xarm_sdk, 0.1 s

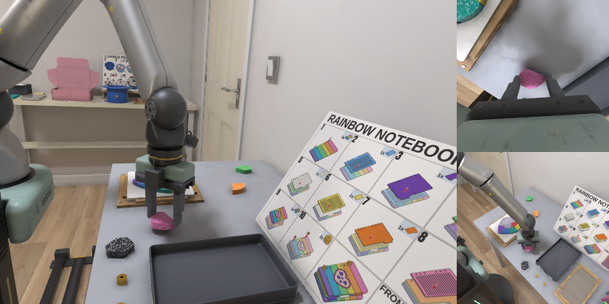R -136 -366 35, 0 0 -100, -63 -78 0, 52. Base. Camera -684 -317 349, 91 -29 -29, -28 -96 8
arm.set_servo_cartesian([-136.1, -366.3, 35.3, 179.8, 0.1, -39.0])
arm.set_gripper_position(405)
base.move(0.0, 0.0, 0.0)

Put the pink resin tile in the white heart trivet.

arm.set_servo_cartesian([-129.2, -367.5, 54.2, 179.8, 0.1, -37.0])
arm.set_gripper_position(360)
base.move(-0.1, 0.0, 0.0)
